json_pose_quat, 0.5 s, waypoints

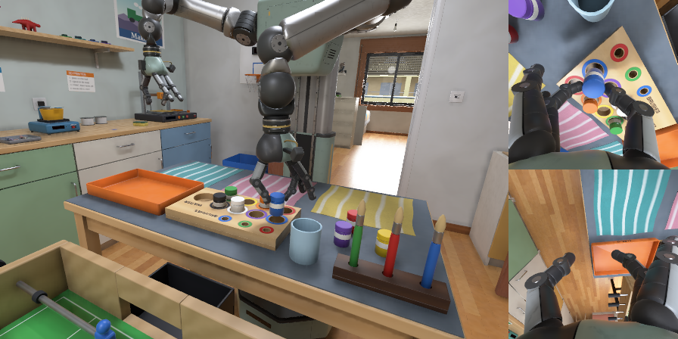R 479 -339 270, 1 1 -100, -15 99 1, 56, tips 0 -38 145, 23 99 132, 0 36 147, -23 99 132. L 580 249 86, -4 4 -100, 82 -57 -5, 28, tips 0 24 144, 23 -78 146, 0 -22 146, -23 -78 146. Base. Camera 1072 542 318, -77 -56 -29, -59 80 2
{"right": {"position": [0.479, -0.339, 0.270], "rotation": [0.004, -0.076, 0.997, 0.004], "gripper": 0.056, "thumb": [0.000, -0.038, 0.145], "index": [0.023, 0.099, 0.132], "middle": [0.000, 0.036, 0.147], "ring": [-0.023, 0.099, 0.132]}, "left": {"position": [0.580, 0.249, 0.086], "rotation": [0.026, -0.887, -0.461, 0.009], "gripper": 0.028, "thumb": [0.000, 0.024, 0.144], "index": [0.023, -0.078, 0.146], "middle": [0.000, -0.022, 0.146], "ring": [-0.023, -0.078, 0.146]}, "base": [0.000, 0.000, 0.000]}

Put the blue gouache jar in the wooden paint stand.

{"right": {"position": [0.479, -0.338, 0.270], "rotation": [0.001, -0.069, 0.998, 0.002], "index": [0.023, 0.103, 0.128], "ring": [-0.023, 0.103, 0.128]}, "left": {"position": [0.580, 0.251, 0.077], "rotation": [0.025, -0.887, -0.461, 0.011], "gripper": 0.014, "thumb": [0.000, 0.012, 0.141], "middle": [0.000, -0.005, 0.139]}, "base": [0.000, 0.000, -0.001]}
